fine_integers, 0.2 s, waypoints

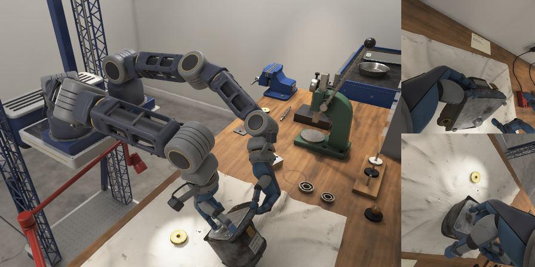R 896 -264 166, 70 1 -71, -67 36 -65, 60, tips 12 -10 103, 13 87 104, 5 37 62, -8 34 55. L 926 -160 155, -6 -96 -28, -74 -14 66, 0, tips 13 -34 104, 18 -45 104, 5 -45 105, -10 -46 102. Camera 1123 -674 704, -48 70 -54, 83 56 -1
89570,-26380,16632,-13855,20013,-5566,5987,1226,-1022,10295,1290,8744,10438,524,3706,6195,-825,3389,5524,92611,-16049,15505,17044,-8002,5171,0,1349,-3410,10428,1810,-4530,10449,466,-4538,10471,-958,-4628,10176

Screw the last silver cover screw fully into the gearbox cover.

89555,-26368,16549,-14792,19495,-5963,6014,1279,-878,10343,1293,8716,10455,522,3707,6206,-827,3386,5494,92464,-16276,14887,17106,-8004,5076,0,1749,-7296,7831,1619,-2797,9539,424,-3435,9857,-936,-4301,10047
